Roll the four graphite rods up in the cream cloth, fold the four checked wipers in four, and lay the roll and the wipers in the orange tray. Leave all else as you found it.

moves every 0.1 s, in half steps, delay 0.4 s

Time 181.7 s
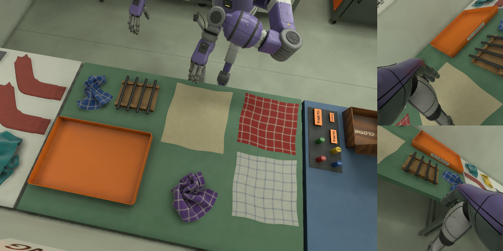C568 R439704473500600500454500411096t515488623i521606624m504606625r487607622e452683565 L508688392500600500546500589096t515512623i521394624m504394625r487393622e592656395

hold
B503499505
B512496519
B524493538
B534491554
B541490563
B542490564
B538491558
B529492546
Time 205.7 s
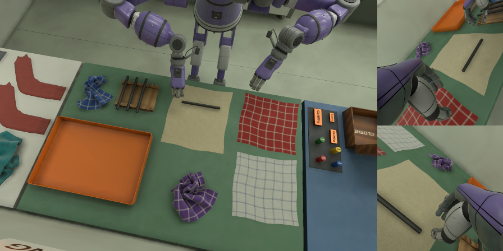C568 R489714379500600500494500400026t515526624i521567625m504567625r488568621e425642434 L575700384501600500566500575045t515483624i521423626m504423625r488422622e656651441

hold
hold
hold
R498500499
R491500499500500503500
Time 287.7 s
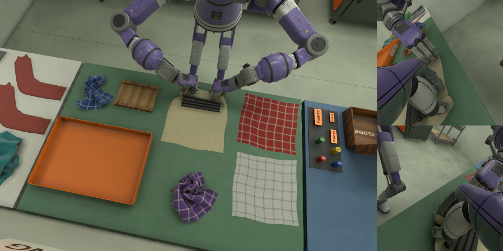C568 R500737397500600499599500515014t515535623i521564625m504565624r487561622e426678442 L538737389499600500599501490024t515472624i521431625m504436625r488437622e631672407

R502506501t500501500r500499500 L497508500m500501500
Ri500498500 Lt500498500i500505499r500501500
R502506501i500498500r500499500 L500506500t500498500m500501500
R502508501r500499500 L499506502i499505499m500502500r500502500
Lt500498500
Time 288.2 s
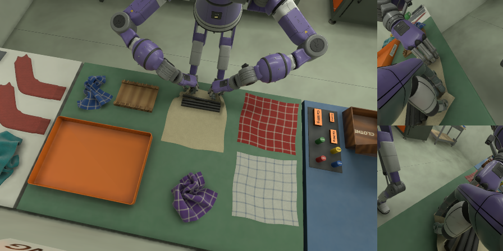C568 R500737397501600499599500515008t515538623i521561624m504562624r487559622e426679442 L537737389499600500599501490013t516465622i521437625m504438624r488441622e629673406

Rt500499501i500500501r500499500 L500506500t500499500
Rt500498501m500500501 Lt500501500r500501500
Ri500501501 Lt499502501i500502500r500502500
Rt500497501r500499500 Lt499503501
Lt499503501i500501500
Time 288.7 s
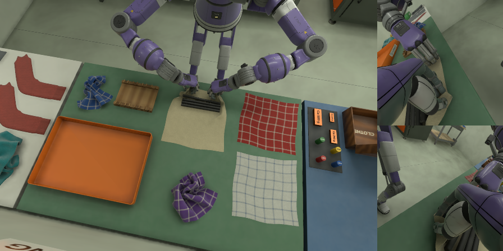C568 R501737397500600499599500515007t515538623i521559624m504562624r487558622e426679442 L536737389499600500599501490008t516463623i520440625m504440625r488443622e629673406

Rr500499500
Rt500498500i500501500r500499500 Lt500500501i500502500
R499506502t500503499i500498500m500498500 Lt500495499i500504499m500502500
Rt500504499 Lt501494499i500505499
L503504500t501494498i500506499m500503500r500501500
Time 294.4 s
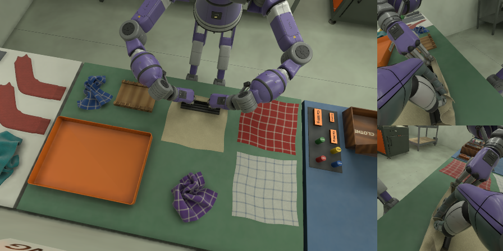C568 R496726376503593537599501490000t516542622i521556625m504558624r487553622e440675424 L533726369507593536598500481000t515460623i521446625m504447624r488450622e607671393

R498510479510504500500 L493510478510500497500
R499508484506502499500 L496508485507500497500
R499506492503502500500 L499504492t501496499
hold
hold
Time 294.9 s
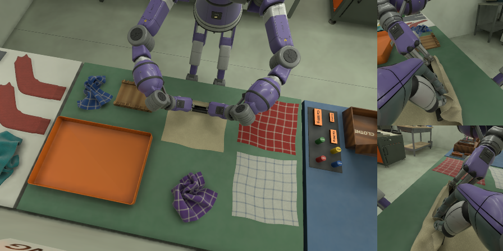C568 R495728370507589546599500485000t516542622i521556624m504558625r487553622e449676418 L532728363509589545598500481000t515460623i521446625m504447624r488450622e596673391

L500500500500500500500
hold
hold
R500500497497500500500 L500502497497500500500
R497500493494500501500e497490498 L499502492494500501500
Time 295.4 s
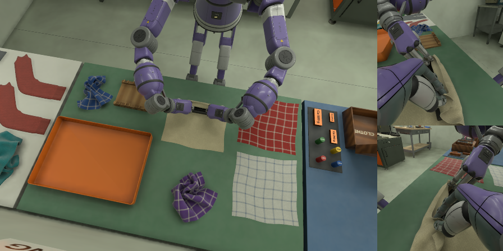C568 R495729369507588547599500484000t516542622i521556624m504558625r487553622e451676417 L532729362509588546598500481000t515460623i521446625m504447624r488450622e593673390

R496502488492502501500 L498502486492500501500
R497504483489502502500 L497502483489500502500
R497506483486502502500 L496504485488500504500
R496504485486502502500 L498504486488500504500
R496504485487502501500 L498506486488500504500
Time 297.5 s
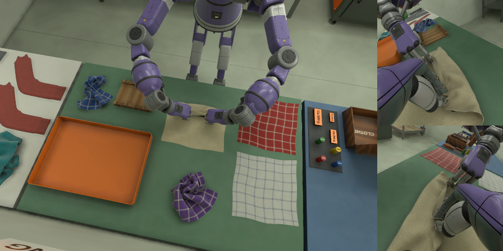C568 R493733359504598520598500481002t516541623i521557625m504559624r487555622e447675420 L530733352504598520598500481001t515461623i521445625m504445624r487448622e596673391

Rr500504500
Rt500499500
hold
hold
R500500497
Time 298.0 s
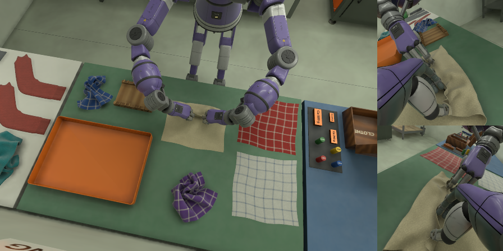C568 R493733359504598520598500481033t515523624i521571625m504572625r487571622e447675420 L530733352504598520598500481034t515477624i521428625m504429625r488429622e596673391

L500500497
hold
hold
R500500497
L500500497
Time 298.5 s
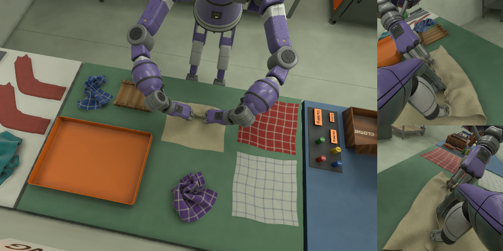C568 R493733359504598520598500481034t515522624i521571625m504572625r487572622e447675420 L530733352504598520598500481035t515478624i521428625m504429625r488428622e596673391

hold
hold
hold
R500500497 L500498497e500492497
R497500493497500500500 L497498493497500500500e500490497
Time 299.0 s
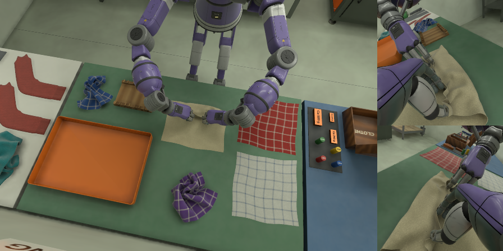C568 R493733359504598520598500481034t515522624i521571625m504572625r487572622e448675419 L530733351504598520598500481035t515478624i521428625m504429625r488428622e595673391

R496498488494502501500 L498496489494500501500
R495494487493502503500 L499494487492498501500
R495488487492502501500 L500490486492496501500
R494484488489504502500 L502486487489496502500
R491480491486508502500 L507480490489494502500
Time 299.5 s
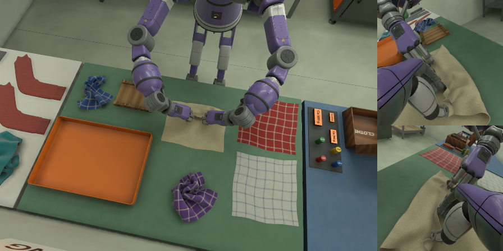C568 R493733357504598519598500481034t515522624i521571625m504572625r487572622e448675419 L530732350503598518598500481035t515478624i521428625m504429625r488428622e595672390

R491476499487510501500 L511474495488490504500
R487466505485518497500e447484534 L516466499487482508500
R481460509483526496500 L522460500485474511500
R478458511485530494500 L523458502488470514500
R481464513489532492500 L524464504492468511500
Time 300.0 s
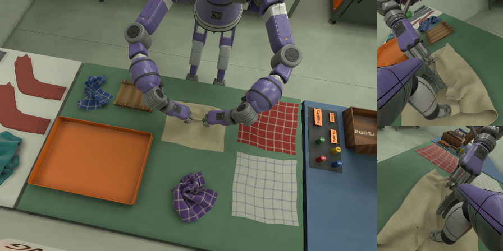C568 R491728354503600509597500476034t515522624i521571625m504572625r487572622e443674422 L531728347501600509599501486035t515478624i521428625m504429625r488428622e601670391

R481472513491532491500 L524472504496468512500
R483478517494532491500 L523478509498468510500
R485480521496532492500 L524480514499468509500
R486482527496534492500 L522482520499466509500e553480532
R488486531495534494500 L522486525499466509500e550476533
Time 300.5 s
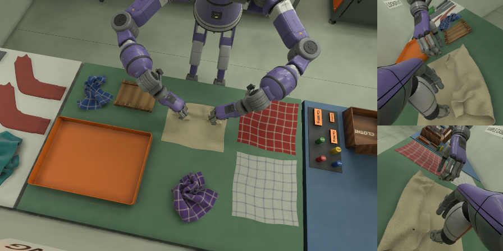C568 R486719357508600495587491452034t515522624i521571625m504572625r487572622e428670434 L536719347490599498599510512035t515478624i521428625m504429625r488428622e619667397

R489488534495534494500 L522488528497466508500
R492490533496530495500 L521492527498468506500
R494494530496526495500 L517494524499474504500
R497498522497520498500 L512498521499480504500
R497500515498516499500 L510500514499484502500
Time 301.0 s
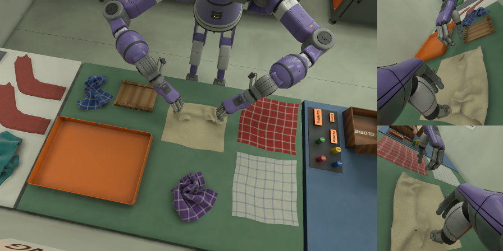C568 R483714364512598487566482427034t515522624i521571625m504572625r487572622e419667447 L542714353483598491588519543035t515478624i521428625m504429625r488428622e632662406

R499500509 L504500508
hold
hold
hold
R506502499503504502500 L494502501502496497500
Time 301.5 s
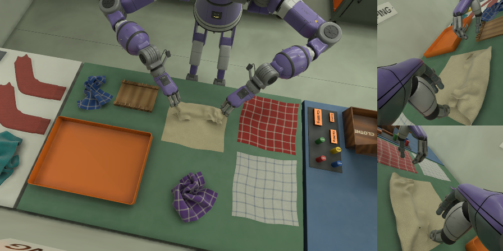C568 R482714369511598483555480419034t515522624i521571625m504572625r487572622e416667454 L545713356483598488581521555035t515478624i521428625m504429625r488428622e638662411

R511504498507508505500 L489504502506492492500
R517508497513512506500 L483508503510488490500
R522510496518516510500 L478512504513484485500
R526516494522520513500 L472514505515480481500
R526518494524522512500e534498441 L472516505517478480500
R528520495524522512500 L472518505517478480500
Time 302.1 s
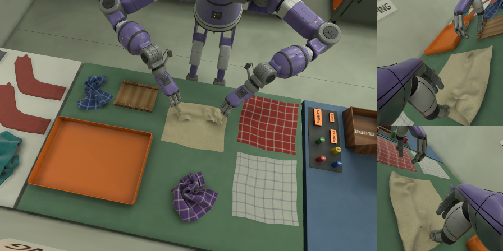C568 R483714369508599486552484416034t515522624i521571625m504572625r487572622e417667451 L543714357487599490580516558035t515478624i521428625m504429625r488428622e635662408

R525520496522520510500 L474520506517480483500
R525522496520518509500 L475522504516482484500
R521522495517516507500 L479524502514484488500
R518524495515514506500 L482524502512486489500
R515524496512512504500 L483524503511488491500e465502483
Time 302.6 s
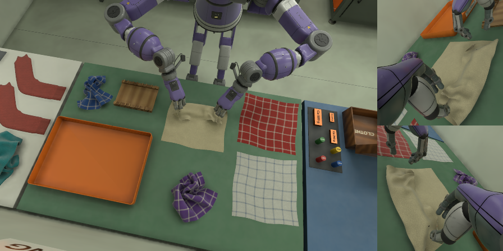C568 R490719368498600506536506407034t515522624i521571625m504572625r487572622e426668436 L537718359504600504569494573035t515478624i521428625m504429625r488428622e622663398

R514526498510510502500 L486526502507490493500e470502487
R511528498509508501500 L487526501506492495500
R510524497506506502500 L492526501505494496500
R507520497504504501500 L494522501504496498500
R504516498 L497516500
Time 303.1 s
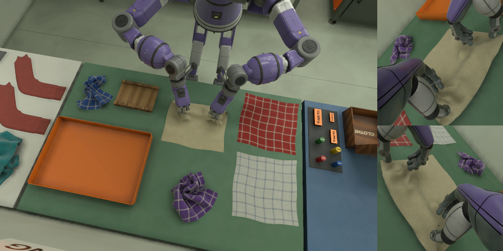C568 R494725367495598521523521405034t515522624i521571625m504572625r487572622e434670429 L532725360512598517557479579035t515478624i521428625m504429625r488428622e612664393

R503514500502502501500 L497510500500498500500
L497506500
hold
hold
hold
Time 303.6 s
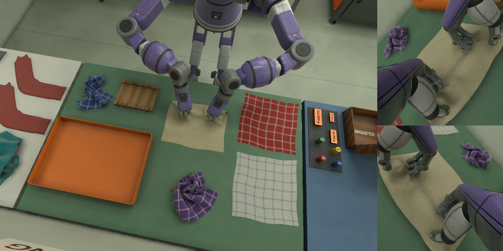C568 R496731367495596526519526405034t515522624i521571625m504572625r487572622e437673427 L531730360514597521553475581035t515478624i521428625m504429625r488428622e609667393

hold
R499502502 L500502500
hold
L502502501
R500502503 L502502504
R503504510 L501502508
R503504517 L502502511
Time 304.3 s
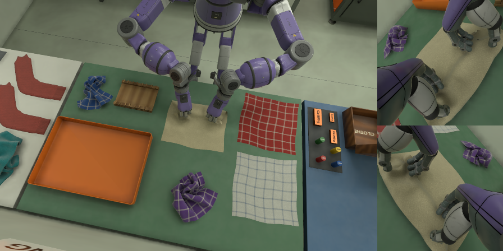C568 R496731367494596526518527405034t515522624i521571625m504572625r487572622e437673427 L530731360514597521553475581035t515478624i521428625m504429625r488428622e608667393

R502502518 L502502514
R503502517 L504502515
R503504517 L504502515
R503502517 L504502512
R503500517 L504502512
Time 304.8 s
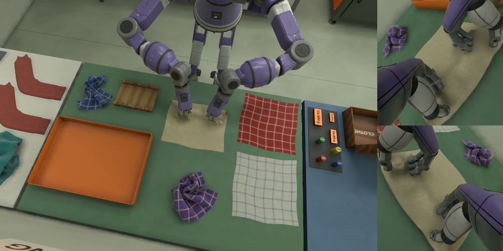C568 R496732370495596526518526405034t515522624i521571625m504572625r487572622e435673428 L531731363514597521553475581035t515478624i521428625m504429625r488428622e610667393

R504500515 L502502514
R504500515 L502502514
R503502517 L502504514
R503504517 L502504514
R503502517 L502504514
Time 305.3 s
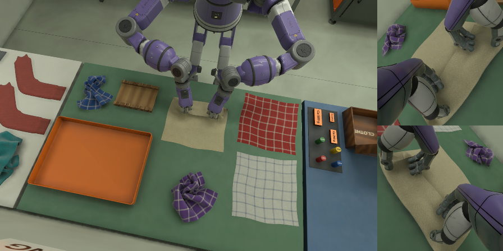C568 R497732374494596526518526405034t515522624i521571625m504572625r487572622e434674429 L532732366514597521553475581034t515478624i521428625m504429625r488428622e611668394

R503500517 L504502515503500500500i500499501
R502498511 L503500510
R501498506
hold
hold
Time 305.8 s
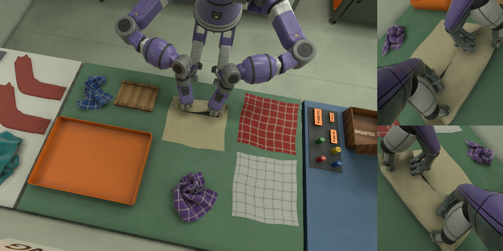C568 R498732378494596526518526405033t515522624i521571625m504571625r487572622e433675431 L533733370513597521553475581035t515478624i521428625m504429625r488429622e613669395

hold
hold
R500496500t500498500i500502500m500501500r500502500 L500494500t500501500i500499499m500498500r500498500
R500490500 L500490500
R498482499m500501500r500501500 L498482499i500499500
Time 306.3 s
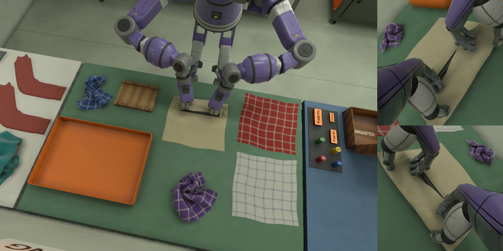C568 R498732379494596526518527405034t515522624i521571625m504571625r487572622e433675431 L533732371514597522553474581035t515478624i521428626m504429625r488429622e613669395

R500480497 L498480499
R499480494 L499478494
R497480490498502499500 L500480490498498499500
R488482475496506499500 L502482472496494502500
R475488456491514499500 L505486455492488504500
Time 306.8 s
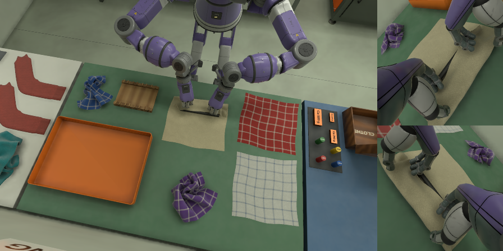C568 R498729379495596526518526405037t515521624i521573625m504572625r487573622e433673431 L533730370514597522553474581037t515479624i521427625m504427625r488427622e613667395

R463490435487520498500 L509488428489480505500
R454492419485524497500e502492497 L510490412487474505500e492492494
R449494408482526497500e507494490 L509492404484472506500
R450496404481528499500e515498486 L509492399483472507500
R455500410482524502500e520504482 L508498405484476506500
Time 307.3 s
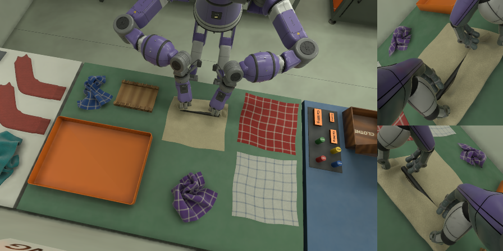C568 R495725372497598522512522403037t515521624i521573625m504573625r487573622e432672430 L533725363511598519548478585037t515479624i521427625m504427625r488427622e613666394

R462504415483520503500e525504478 L503504409484480506500
R467520418486516502500e532510476 L500520417485484504500
R472530422489514502500 L497528420486488502500
R481536443492510501500 L498534440490492500500
R488536465 L498534462494494501500
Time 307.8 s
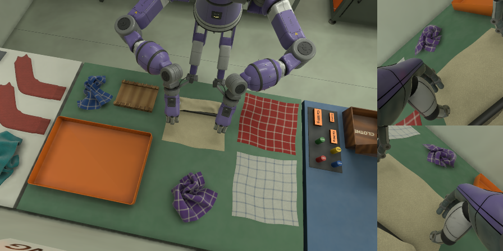C568 R482724346501600507489507401037t515521624i521573625m504573625r487573622e436671426 L535724336502600506526493596037t515479624i521427625m504427625r488427622e607666392

R494530484494502501500 L499530484
R499524494 L498526496497500500500
R502522501 L498522499
R502518501500500500500 L500516500
R500512500 L502512501
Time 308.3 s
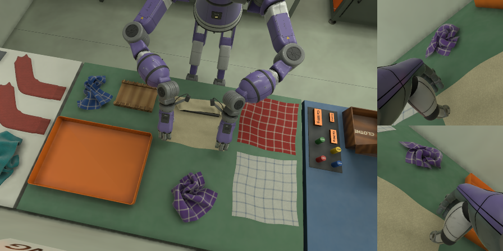C568 R477732333500600500481500402037t515521624i521573625m504573625r487573622e444675422 L534732322500600500519500598037t515479624i521427625m504427625r488427622e599670391

R500508500 L500508500
hold
hold
hold
R500502500
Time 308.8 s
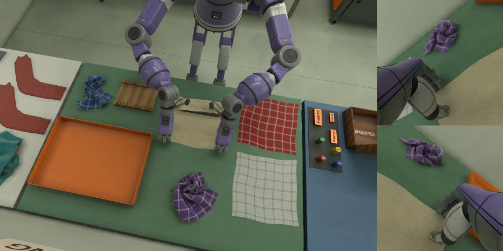C568 R477736332500600500481500402037t515521624i521573625m504573625r487573622e445677422 L534736322500600499519501598037t515479624i521427625m504427625r488427622e598672391

R500504503 L502502501
R501506506 L502506504
R501506506 L502508504
R500508503 L500508503
L499508502
L500508500
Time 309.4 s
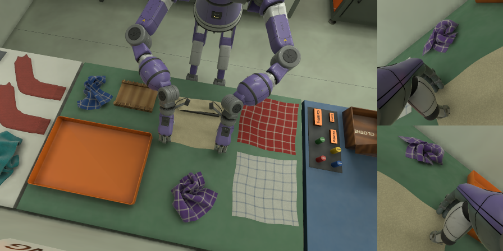C568 R477737333500600500481500402037t515521624i521573625m504573625r487573622e444678423 L534736322500600499519501598037t515479624i521427625m504427625r488427622e599673391

L500510500t501501501
R499510502i500499500
hold
hold
R500508500 L500510500
hold
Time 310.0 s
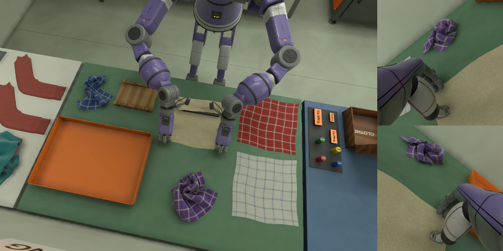C568 R477737333501600499481500402036t515522624i521573625m504573625r487573622e444678423 L534737322500600499519501598037t514478624i521427625m504427625r488427622e599673391

Rt500498501m500501501 Lt501502500
Lt502502500
Rt500501500i500497500m500498500r500497500 Lt501498500i500502500m500502500r500503500
R500510503t500505500i500495500m500495500r500495500 L500508503t501496500i500505500m500505500r500505500
R501508506i500495500m500495500r500495500 L501508506r500505500
Rt500505500i500495500m500495500r500495500 Lt501496500i500505500m500505500r500505500
R499508504t500505500i500495500m500495500r500495500 L500510503t500496500i500505500m500505500r500505500
Rt500505500i500495500m500495500r500495500 L501510506i500505500m500505500r500505500
R499510504t500505500i500495500m500495500r500495500 Lt501496500i500505500m500505500r500505500
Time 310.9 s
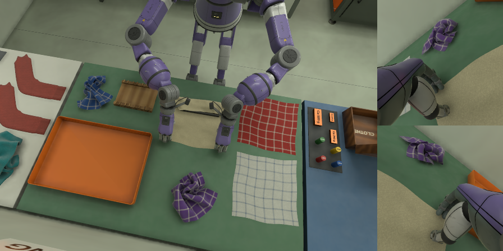C568 R477737334501600500481500402029t515524625i521568625m504569625r487569622e444678423 L535737323500600499519501598031t515477624i521431625m504431625r488431622e599673392

R500508503t500505500i500495500m500495500r500495500 L501508506t501496500i500505500m500505500r500505500
R499508504t500505500i500494500m500495500r500495500 L501510506t501496500i500505500m500505500r500505500
R499508504t500505500i500494500m500495500r500494500 L501510506t501496500i500505500m500505500r500505500
R501508506t500506500i500494500m500495500r500494500 Lt500496500i500505500m500505500r500505500
Rt500506500i500494500m500495500r500494500 L501510506t500496500i500505500m500505500r500505500
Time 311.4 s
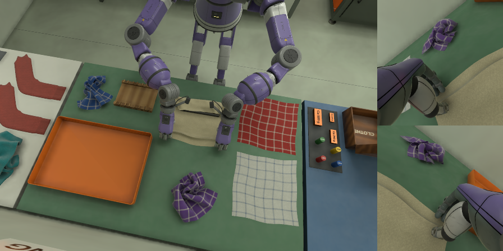C568 R478737335501600500481500402014t515531625i521560626m504560625r487560622e443678424 L535737324500600499519501598017t515471624i521439625m504439625r488439622e600673392

R500508503t500506500i500494500m500495500r500494500 Lt500496500i500505500m500505500r500505500
R499510504t500507500i500493499m500495500r500494500 L504510505t500496500i500505500m500505500r500505500
R499510504t500508500i500493498m500495500r500495500 L504510505t501496500i500505499m500505500r500505500
R499508504t500504499i500496499m500495500 L503510507t500495500i500506499m500505500r500505500
R499510504t501508497i499493497m500498498 L501510506t500495500m500505500
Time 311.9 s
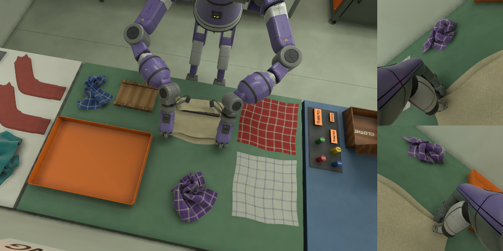C568 R478736336501600500481500402000t515537625i521553626m504553626r487551622e443678424 L535737325500600499519501598004t515466624i521447626m504447625r488447622e601674392

R499510504t501513495i498490496m500496497 Lt500496500m500501500
Lt500493498m500503498
Lt501488497i499507498m500505498
L500510503t501488496
Rm501497499
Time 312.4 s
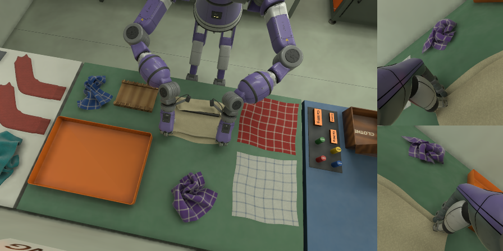C568 R478736337501600499481500402000t515539625i521549625m504550625r487547622e442678425 L535737326500600498519502598000t515465625i522450626m504451626r488453622e601674392

L502510501i499507498m501505498
hold
hold
hold
hold
